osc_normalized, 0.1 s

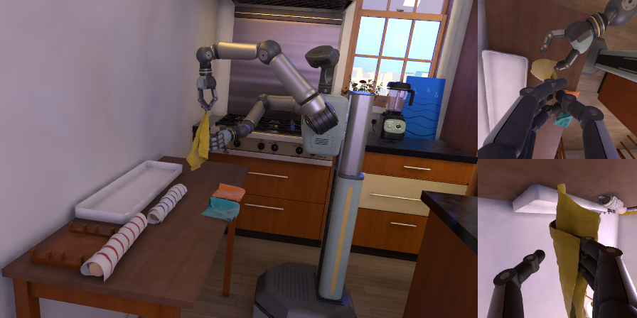R 601 44 155, 69 69 -21, -71 71 0, 40, tips 0 -29 145, 23 28 147, 0 28 147, -23 28 147. L 588 85 341, -12 -5 -99, -98 -13 12, 0, tips 0 5 144, 23 6 144, 0 -9 150, -23 2 144. Base. Camera 232 1675 545, 11 -96 -27, -99 -14 8

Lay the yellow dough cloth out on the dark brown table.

[0.011, -0.002, -0.008, 0.000, 0.000, 0.000, 0.37, 0.000, 0.000, 0.000, 0.000, 0.000, 0.000, 0.000, 0.000, 0.000, 0.000, 0.000, 0.000, 0.000, 0.000, 0.000, 0.000, 0.000, 0.000, 1.00, 0.000, 0.000, 0.000, 0.000, 0.000, 0.000, 0.000, 0.000, 0.000, 0.000, 0.000, 0.000, 0.000, 0.000, 0.000]
